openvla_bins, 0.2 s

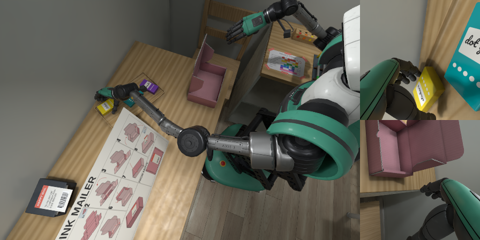R 291 -403 818, -24 -3 97, -90 38 -21, 96, tips 15 -13 123, 21 105 124, 4 107 125, -13 107 121, -28 104 103. L -350 -73 819, -46 64 62, 64 72 -27, 76, tips 15 -2 125, 21 -94 125, 4 -92 125, -13 -92 121, -28 -94 107. Base. Camera 1570, 2 -37 -93

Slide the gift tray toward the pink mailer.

128 128 128 128 128 128 255 128 128 128 128 128 128 128 128 128 128 128 128 128 128 128 132 133 127 128 128 128 200 128 128 128 128 128 128 128 128 128 128 128 128 128 128 128 128 128 128
